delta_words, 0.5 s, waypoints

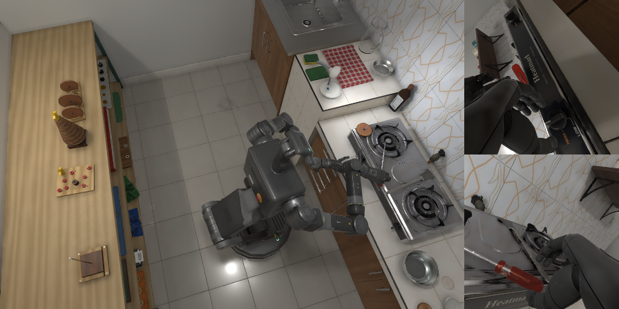R 816 1523 583, 52 85 -3, 81 -50 -30, 47, tips 16 16 124, 24 78 125, 6 78 126, -10 40 66, -21 39 59. L 720 1618 723, 86 2 51, -51 8 86, 50, tips 15 -15 124, 21 -79 125, 4 -79 125, -12 -80 121, -27 -82 110. Base. Camera 1642, 1 90 43, 100 -1 0

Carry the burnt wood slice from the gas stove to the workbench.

R left 1 up 2 tipaway 1t500500500i500500500m500500500r500500500l500501499 L right 0 tipaway 0 open 1t500500500i500501500m500500500r500500500l500500500
